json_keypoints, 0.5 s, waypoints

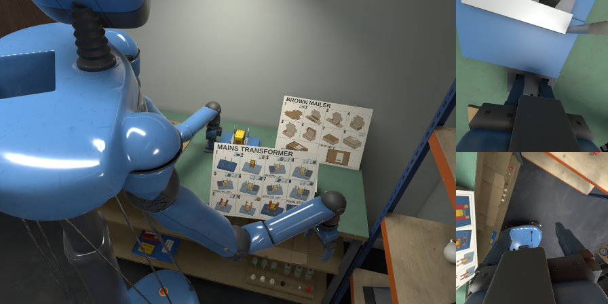R 590 -242 982, 0 0 -100, 0 -100 0, 94. L 483 507 872, 0 0 -100, -53 -85 0, 32. Base. Camera 34 -693 1936, 31 69 -65, 92 -38 4
{"right": {"points": [589.9, -241.5, 1101.7, 589.8, -184.6, 981.6, 589.8, -298.6, 981.7]}, "left": {"points": [483.0, 506.7, 992.4, 469.1, 485.0, 872.4, 496.4, 528.9, 872.4]}, "base": [0.0, 0.0, 0.000]}

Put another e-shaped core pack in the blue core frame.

{"right": {"points": [590.1, -241.5, 1101.6, 590.0, -184.6, 981.5, 590.0, -298.6, 981.6]}, "left": {"points": [489.8, 503.8, 1080.1, 484.4, 495.5, 960.1, 495.0, 512.5, 960.1]}}
